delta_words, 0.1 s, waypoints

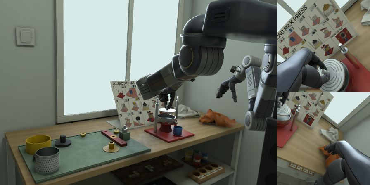R 504 230 1232, 0 100 0, -49 0 87, 96, tips 15 -12 123, 21 106 124, 4 106 125, -13 107 122, -28 104 102. L 180 299 1244, 0 100 -1, 55 0 -84, 2, tips 15 -34 124, 16 -57 126, 7 -45 62, -10 -43 56, -22 -42 51. Base. Camera 452, 1 18 98, 100 -6 0

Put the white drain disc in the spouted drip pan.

R right 0 tipaway 0 L right 1 down 18 away 1 tipaway 0 close 1t501488496i502512496m500500500r500500500l500500500 B500501500
